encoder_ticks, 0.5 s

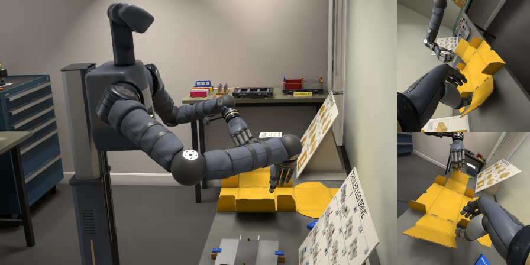R joints 59 42 -63 80 111 -72 -51, 528 -146 119, -22 17 -96, 16 98 14, 36, tips 15 21 125, 21 73 126, 4 72 126, -12 72 122, -28 73 109. L joints 9 50 -16 124 79 -62 -63, 442 174 124, 43 -15 -89, 1 99 -16, 35, tips 15 -21 124, 21 -71 126, 4 -71 125, -12 -73 122, -28 -75 109. Torso joints 712. Base. Camera 447 -1646 736, -9 96 -28, 100 8 -6
2725,2525,1333,2954,3307,1224,1462,36,15,21,125,21,73,126,4,72,126,-12,72,122,-28,73,109,2153,2613,1871,3455,2946,1344,1330,35,15,-21,124,21,-71,126,4,-71,125,-12,-73,122,-28,-75,109,712,0,0,2048

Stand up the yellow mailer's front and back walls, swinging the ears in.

2779,2339,1305,2665,3309,1115,1368,29,15,24,125,21,69,125,4,68,125,-12,70,122,-28,72,109,1939,2606,1866,3599,2723,1528,1183,29,15,-25,124,21,-68,125,4,-69,125,-12,-70,122,-28,-72,109,712,0,0,2048
